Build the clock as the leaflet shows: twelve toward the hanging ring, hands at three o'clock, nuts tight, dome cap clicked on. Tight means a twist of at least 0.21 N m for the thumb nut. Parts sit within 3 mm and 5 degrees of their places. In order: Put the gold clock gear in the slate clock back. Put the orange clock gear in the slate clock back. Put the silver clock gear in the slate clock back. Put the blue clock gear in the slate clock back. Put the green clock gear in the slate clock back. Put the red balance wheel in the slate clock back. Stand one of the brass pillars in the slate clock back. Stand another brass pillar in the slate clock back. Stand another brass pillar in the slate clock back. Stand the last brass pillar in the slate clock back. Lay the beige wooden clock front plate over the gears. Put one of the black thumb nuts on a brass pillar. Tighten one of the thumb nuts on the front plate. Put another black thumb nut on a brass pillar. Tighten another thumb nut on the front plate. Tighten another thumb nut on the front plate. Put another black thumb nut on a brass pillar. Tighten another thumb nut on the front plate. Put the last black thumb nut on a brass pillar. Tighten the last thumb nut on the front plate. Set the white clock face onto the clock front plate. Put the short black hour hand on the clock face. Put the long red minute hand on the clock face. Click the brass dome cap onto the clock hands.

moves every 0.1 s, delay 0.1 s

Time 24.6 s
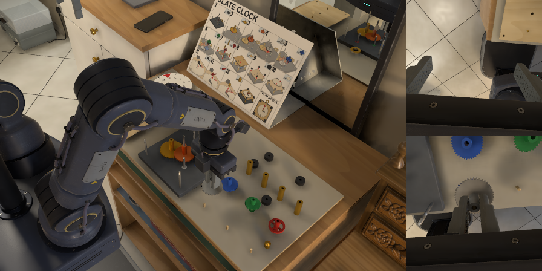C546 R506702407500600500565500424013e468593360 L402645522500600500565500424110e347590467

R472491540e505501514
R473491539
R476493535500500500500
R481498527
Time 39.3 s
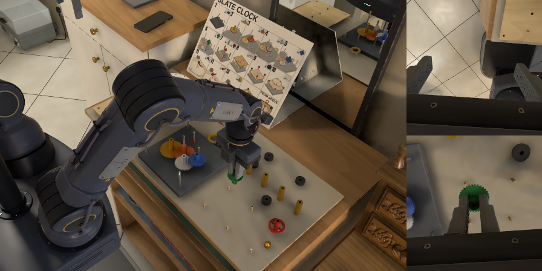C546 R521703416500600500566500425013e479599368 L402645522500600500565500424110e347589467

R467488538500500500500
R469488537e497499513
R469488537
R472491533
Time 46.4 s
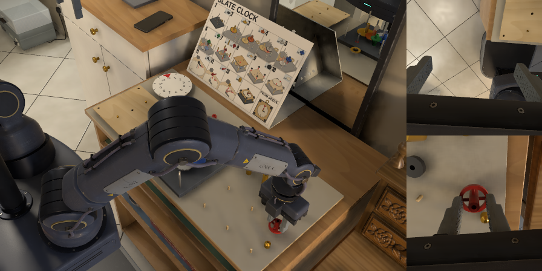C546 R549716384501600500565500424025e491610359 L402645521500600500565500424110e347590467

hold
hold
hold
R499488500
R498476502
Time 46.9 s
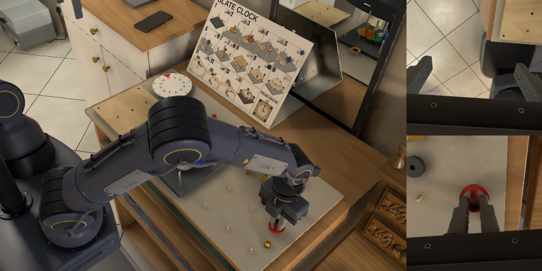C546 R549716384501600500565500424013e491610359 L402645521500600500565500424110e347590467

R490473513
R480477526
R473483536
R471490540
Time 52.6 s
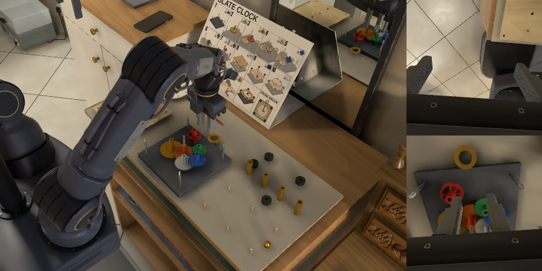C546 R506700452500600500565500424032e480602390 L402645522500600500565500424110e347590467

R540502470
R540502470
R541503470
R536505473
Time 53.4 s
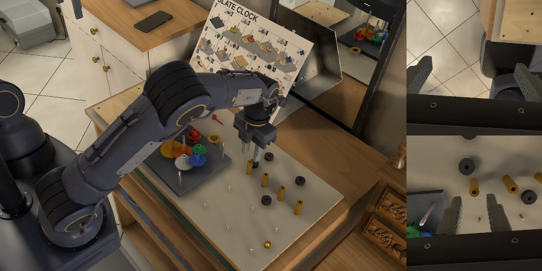C546 R535706431500600500565500424032e489608380 L402645521500600500565500424110e347590467

R499502500
hold
hold
R499510500
R499520500
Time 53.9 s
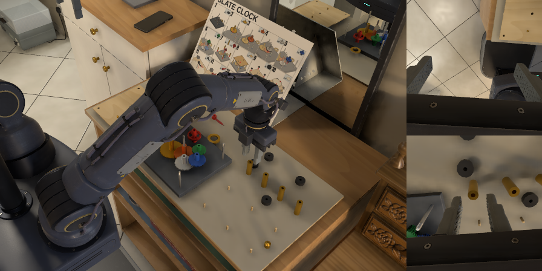C546 R536707431500600500565500424032e490609381 L402645522500600500565500424110e347590467

R499523500
R500518500
R500510499
hold
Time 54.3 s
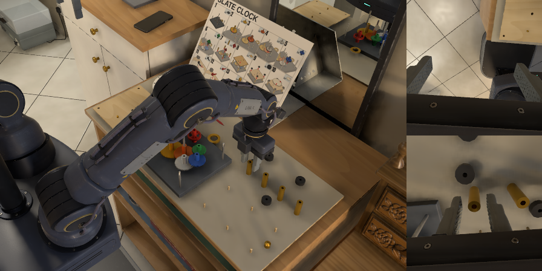C546 R535716432500600500565500424032e493612383 L402645522500600500565500424110e347590467

R499499499
R499499500500500500468
hold
hold
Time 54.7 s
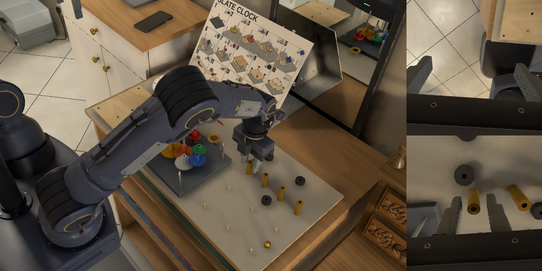C546 R535717432500600500565500424032e493613383 L402645522500600500565500424110e347590467

hold
hold
hold
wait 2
R499487499e499497494
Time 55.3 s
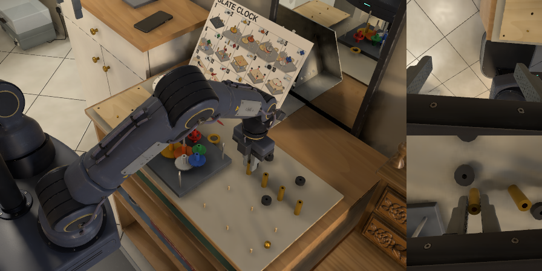C546 R535717432500600500565500424015e493613383 L402645522500600500565500424110e347590467

R497475501
R487470510
R474471522
R466476530
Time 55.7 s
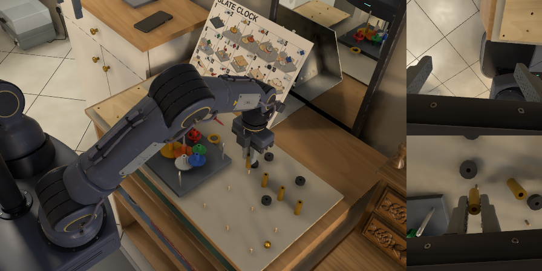C546 R533709433500600500565500424015e490609381 L402645521500600500565500424110e347589467

R462482534
R461484534
R460484534
R460484535
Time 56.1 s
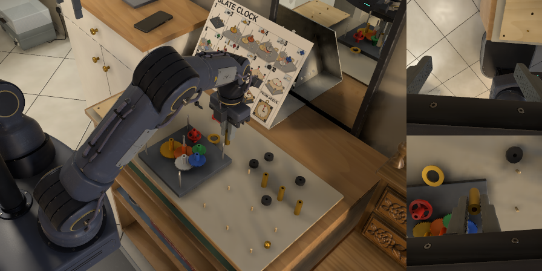C546 R517700448501600500565500424015e484605387 L402645522500600500565500424110e347589467

R461485535
R463485533
R464486532
R471491525
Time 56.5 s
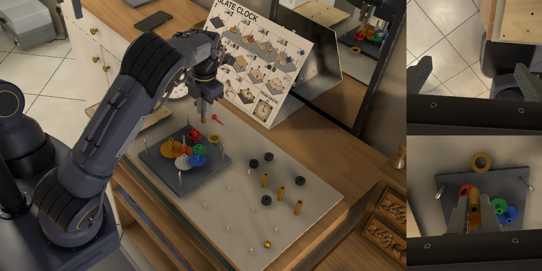C546 R500693464500600500565500424015e478603395 L402645522500600500565500424110e347589467

R479498517
R488506509
R496510503
R500507499
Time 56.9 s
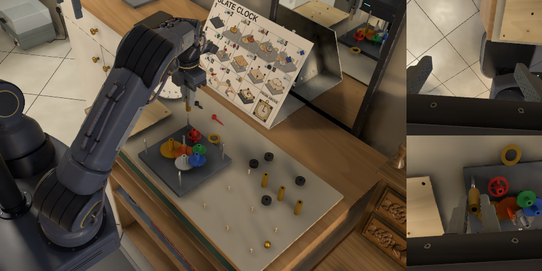C546 R491692472500600500565500424015e475604401 L402645522500600500565500424110e347589467

R500502499
hold
hold
R500500498
R500502498
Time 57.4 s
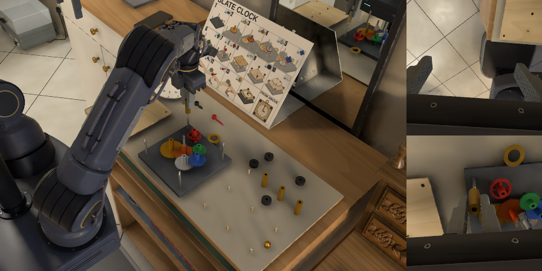C546 R490695472500600500565500424015e475604402 L402645522500600500565500424110e347589467

R500503499
R499504499
R499504499
R500504499
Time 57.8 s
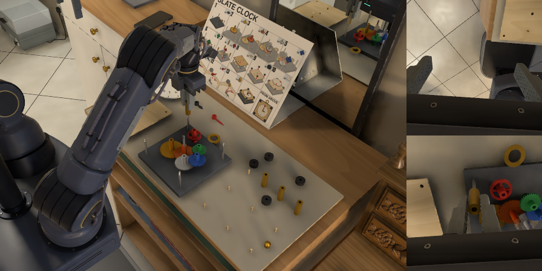C546 R490696472500600500565500424015e475605403 L402645522500600500565500424110e347589467

hold
hold
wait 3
R499500498
hold
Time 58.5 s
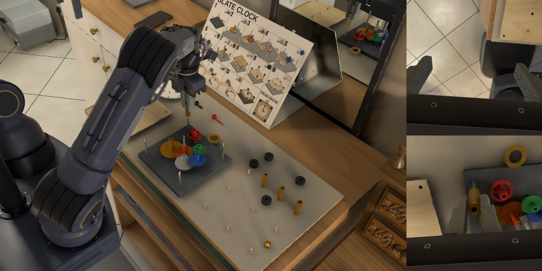C546 R491697472500600500565500424015e476605403 L402645522500600500565500424110e347589467

hold
R500507499
R500515499
R500520499
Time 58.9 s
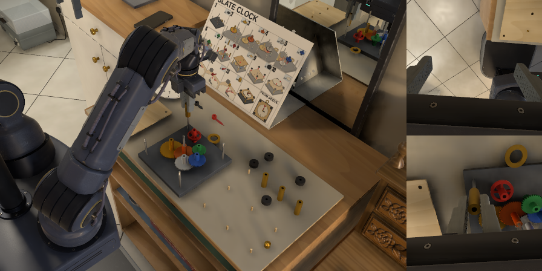C546 R490699472500600500565500424015e476605403 L402645522500600500565500424110e347589467

R500521499
R500521499
R500518499
R500514498
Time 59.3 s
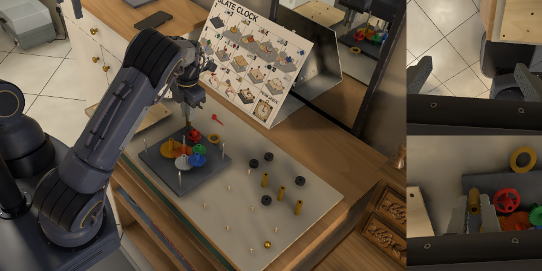C546 R490708472500600500565500424015e477608407 L402645522500600500565500424110e347589467

R500508498501500500515
R500503499501500500511
R500500499500500500500
hold
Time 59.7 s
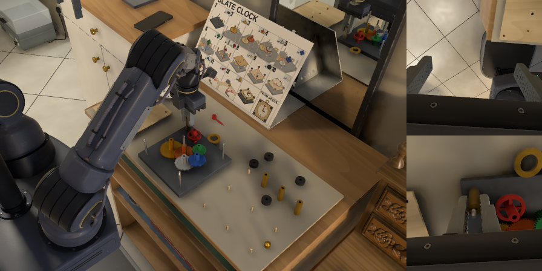C546 R491713472500600501565500424017e478610408 L402645522500600500565500424110e347589467

R499499499
hold
hold
hold
R500488499e501498494
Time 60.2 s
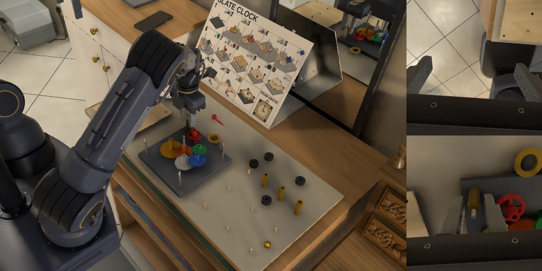C546 R490713472500600500565500424026e478610408 L402645522500600500565500424110e347589467

R501474497500500500506e499493489
R507464492
R515462485
R526475474
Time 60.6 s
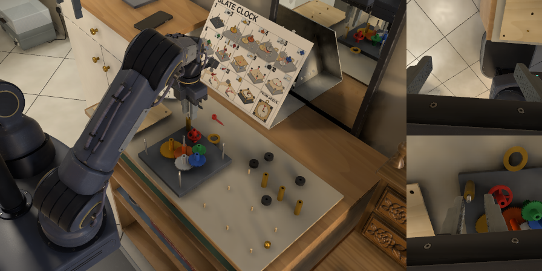C546 R493701470500600500565500424026e478607403 L402645522500600500565500424110e347590467

R535491465
R538501462
R540503461
R538504462
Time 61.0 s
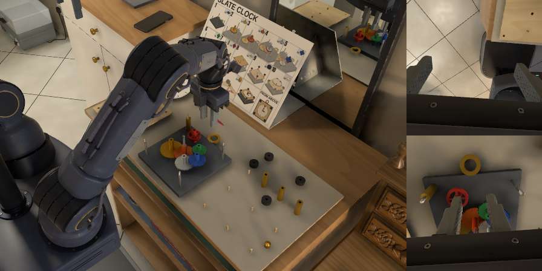C546 R508697456500600501565500424032e480604392 L402645522500600500565500424110e347590467

R538504462
R538505462
R539505461
R538504463
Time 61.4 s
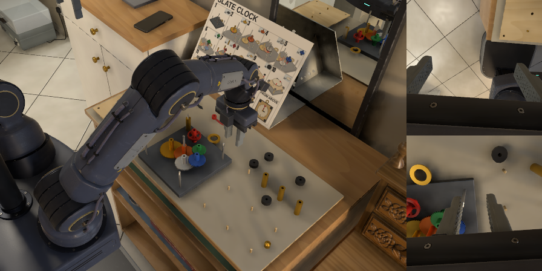C546 R525700439500600500565500424032e485604383 L402645522500600500565500424110e347590467

R538504463
R535506465
R531509469
R519513481
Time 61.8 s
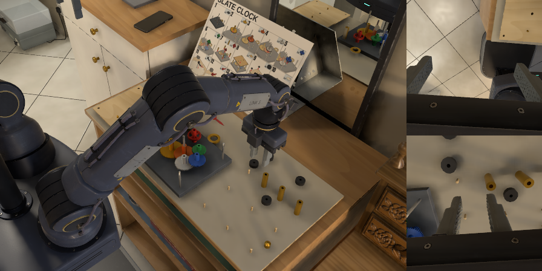C546 R542702423500600500565500424032e489608376 L402645522500600500565500424110e347590467

R507514492
R501509498
hold
hold
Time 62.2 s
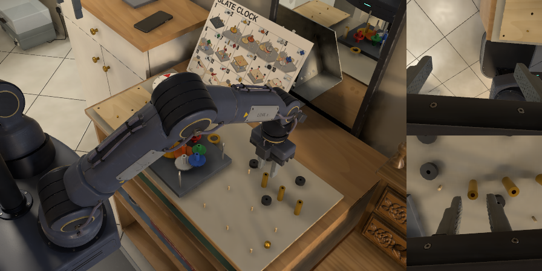C546 R545707420500600500565500424032e492611376 L402645522500600500565500424110e347590467

hold
hold
hold
R499499500
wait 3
R499510500
R499521501e510511502
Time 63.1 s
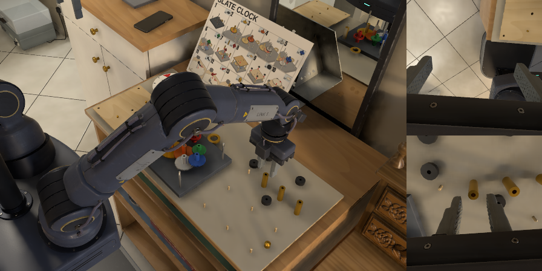C546 R545708420500600500565500424032e492610376 L402645521500600500565500424110e347590467

R500523500
R500519499
R499510499500500500500
hold
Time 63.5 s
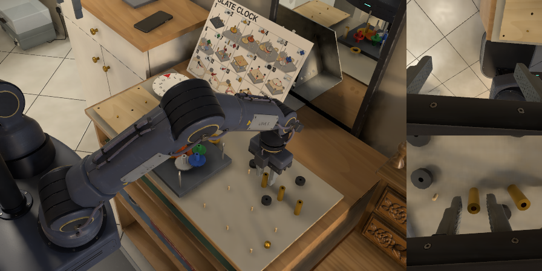C546 R545717420500600500565500424032e496615377 L402645522500600500565500424110e347590467

hold
R500499500500500500468
hold
hold
hold
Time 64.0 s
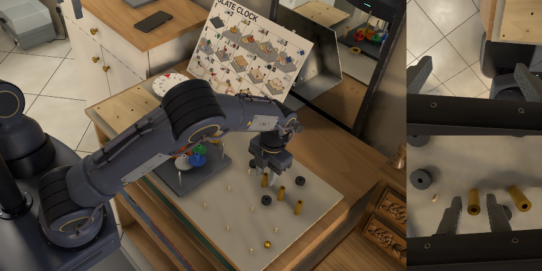C546 R545717420500600500565500424032e496615377 L402645522500600500565500424110e347590467

hold
hold
hold
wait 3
R499488499
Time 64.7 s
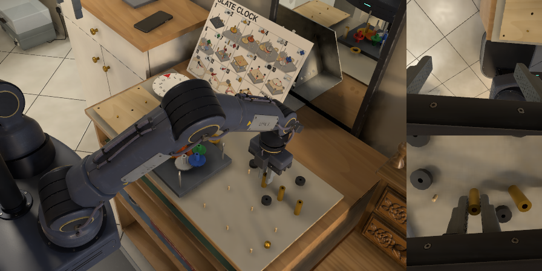C546 R545717420500600500565500424015e496615377 L402645522500600500565500424110e347590467

R497477500
R485472504
R470473509
R460480512
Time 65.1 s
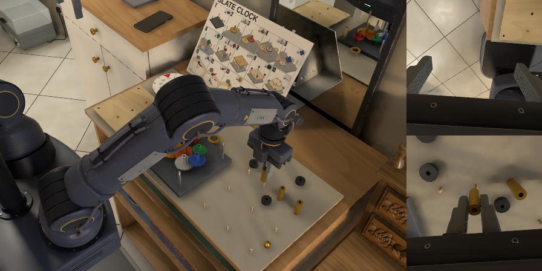C546 R543709421500600500565500424015e493611375 L402645521500600500565500424110e347590467

R454487513
R451489514
R450489515
R451489514
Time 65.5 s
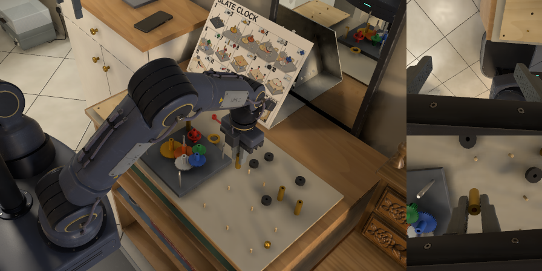C546 R524703427500600500565500424015e483602374 L402645522500600500565500424110e347590467

R452490514
R451490514
R451490514
R452489514
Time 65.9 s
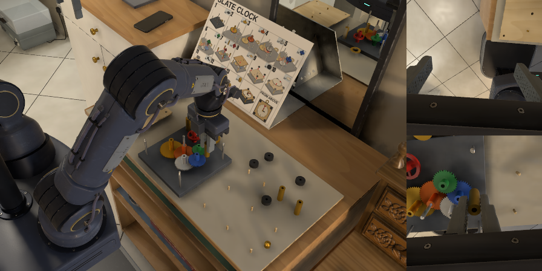C546 R502698434500600500565500424015e475596374 L402645522500600500565500424110e347590467

R451489514
R451490514
R452490514
R454490513
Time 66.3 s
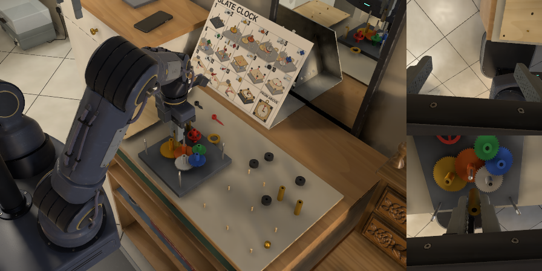C546 R481694440500600500565500424015e468593375 L402645522500600500565500424110e347590467

R457491512
R467497509
R478503506
R488508503
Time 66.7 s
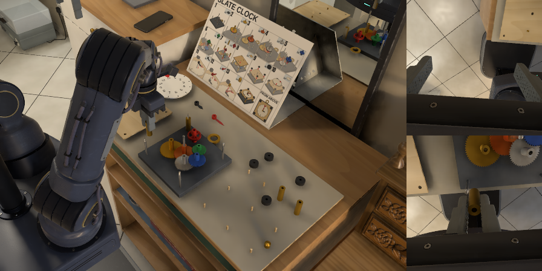C546 R463691445500600500565500424015e464592379 L402645522500600500565500424110e347590467

R496510500
R499507498
hold
hold
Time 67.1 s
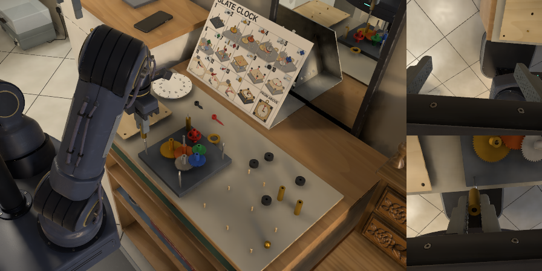C546 R460695446500600500565500424015e464592382 L402645522500600500565500424110e347590467

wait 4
R500499499
hold
hold
R501500499
R501502499
R501504499
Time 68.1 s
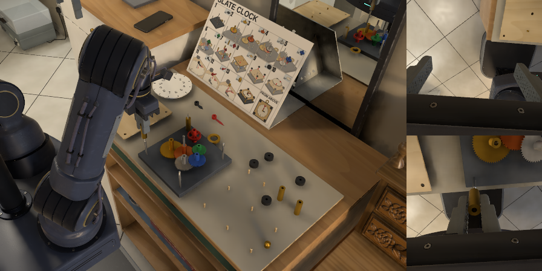C546 R460695446500600500565500424015e464592381 L402645522500600500565500424110e347590467

R500504499
R500504499
R500504499
R500503499
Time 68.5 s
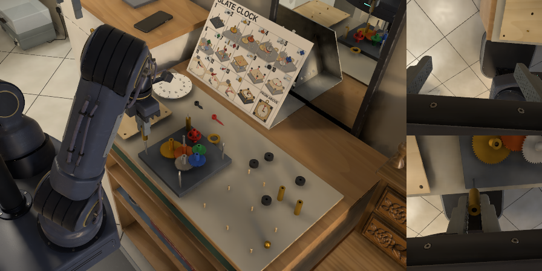C546 R460697446499600500565500424015e465592383 L402645522500600500565500424110e347590467

R500501499
hold
hold
R500508499
R500516499
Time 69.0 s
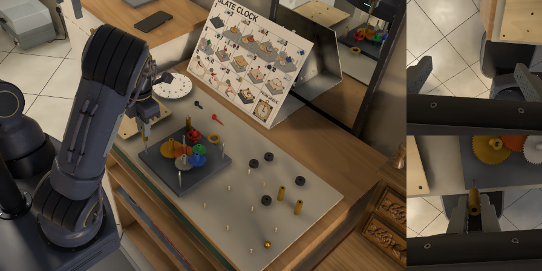C546 R460698446499600500565500424015e465593383 L402645522500600500565500424110e347590467

R500520499
R500521499
R500521499
R500519499e507507514
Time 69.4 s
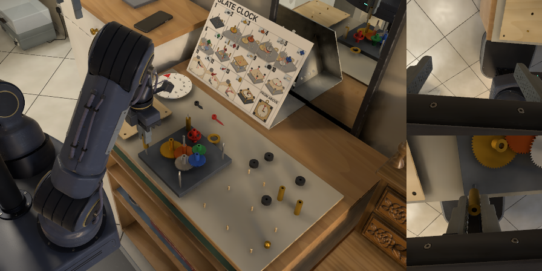C546 R460706446499600500565500424015e467595389 L402645522500600500565500424110e347590467

R500514499
R500509499500500500514
R500504499500500500511
hold
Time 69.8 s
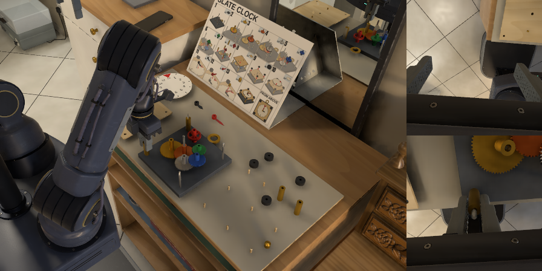C546 R460713446500600500565500424015e469597394 L402645522500600500565500424110e347589467

hold
hold
hold
hold
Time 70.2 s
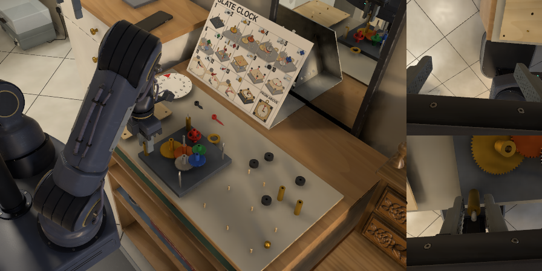C546 R460713446500600500565500424026e469597394 L402645522500600500565500424110e347589467

hold
R500487499
R501473498500500500506
R509464495
R520462491
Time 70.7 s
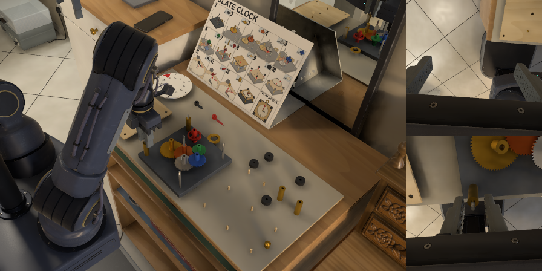C546 R461706446500600500565500424026e468595390 L402645522500600500565500424110e347589467

R535474486
R545491481
R551500479
R551503479
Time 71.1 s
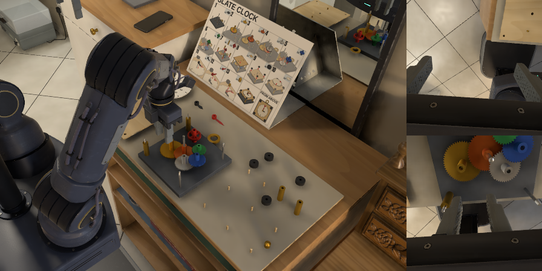C546 R478697440499600500565500424032e468593377 L402645522500600500565500424110e347589467

R551503478
R550503478
R550503479
R550503479
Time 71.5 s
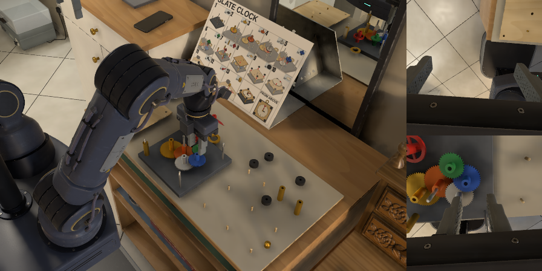C546 R500698430499600500565500424032e473595372 L402645522500600500565500424110e347589467

R551503479
R551503479
R551503479
R551503479501500499500
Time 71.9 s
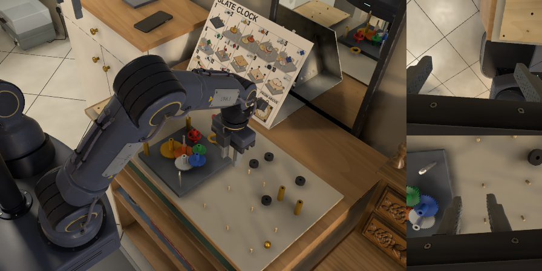C546 R523700421499600500566500424032e479599371 L402645522500600500565500424110e347589467

R551503479
R551503479
R546505481
R541507483
